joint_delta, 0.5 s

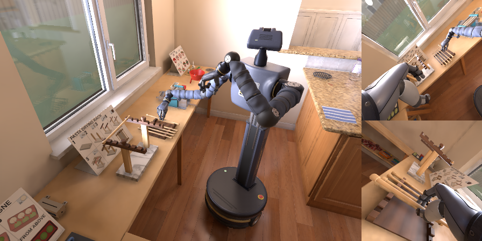R joints -11 33 49 66 87 -78 -87, 350 -585 75, 31 15 -94, 85 40 34, 8, tips 15 35 124, 23 58 126, 6 57 125, -9 40 58, -21 40 52. L joints 90 12 -52 109 85 -93 25, 393 -71 533, 0 0 -100, -36 93 0, 45, tips 15 -17 124, 24 -77 125, 6 -77 125, -10 -40 66, -21 -39 59. Torso joints 810. Base. Camera 1200 636 1059, -54 -63 -56, -76 65 0

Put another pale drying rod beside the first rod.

R472503523627490500626492t501509497i499496499m500495498r499501499l500502498 L500500500500500500500501t500501500i500499501m500500500r500500500l500500500 B500500500
